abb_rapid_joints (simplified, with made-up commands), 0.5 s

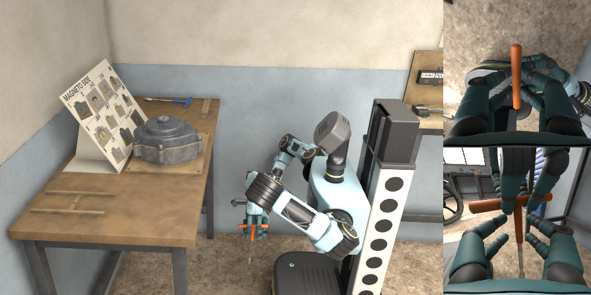R joints 53 76 -109 124 30 37 102, 316 -79 454, 27 96 0, 96 -27 0, 29, tips 19 -23 131, 19 22 131, -19 23 131, -19 -23 131. L joints 124 -2 -114 105 -59 61 7, 320 -73 501, 0 0 -100, 9 -100 0, 7, tips 18 10 130, 19 -13 131, -19 -12 131, -19 11 130. Torso joints 225. Base. Camera 375 1163 1520, 5 -88 -47, -100 -6 0
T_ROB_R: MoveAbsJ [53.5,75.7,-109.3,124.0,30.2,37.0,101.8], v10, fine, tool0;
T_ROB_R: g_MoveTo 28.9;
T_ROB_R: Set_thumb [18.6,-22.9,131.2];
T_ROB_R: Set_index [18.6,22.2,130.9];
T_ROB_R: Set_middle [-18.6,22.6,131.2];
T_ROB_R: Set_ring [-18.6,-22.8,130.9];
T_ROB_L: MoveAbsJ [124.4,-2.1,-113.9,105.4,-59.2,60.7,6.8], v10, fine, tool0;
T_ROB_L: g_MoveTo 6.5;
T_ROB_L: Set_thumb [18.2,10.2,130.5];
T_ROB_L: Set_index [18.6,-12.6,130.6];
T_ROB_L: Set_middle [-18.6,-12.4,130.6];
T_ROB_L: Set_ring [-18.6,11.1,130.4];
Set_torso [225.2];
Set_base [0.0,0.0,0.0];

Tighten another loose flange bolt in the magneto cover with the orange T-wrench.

T_ROB_R: MoveAbsJ [53.5,76.0,-108.7,124.2,29.7,36.8,99.8], v10, fine, tool0;
T_ROB_R: g_MoveTo 12.8;
T_ROB_R: Set_thumb [18.6,-16.5,129.9];
T_ROB_R: Set_index [18.6,13.8,128.9];
T_ROB_R: Set_middle [-18.6,13.7,129.2];
T_ROB_R: Set_ring [-18.6,-14.4,129.0];
T_ROB_L: MoveAbsJ [124.5,-2.2,-113.8,105.4,-59.1,60.7,7.0], v10, fine, tool0;
T_ROB_L: g_MoveTo 0.0;
T_ROB_L: Set_thumb [18.1,-3.9,123.6];
T_ROB_L: Set_index [18.6,10.2,118.8];
T_ROB_L: Set_middle [-18.6,11.1,118.6];
T_ROB_L: Set_ring [-18.6,-9.9,119.4];
Set_base [0.2,0.0,0.0];
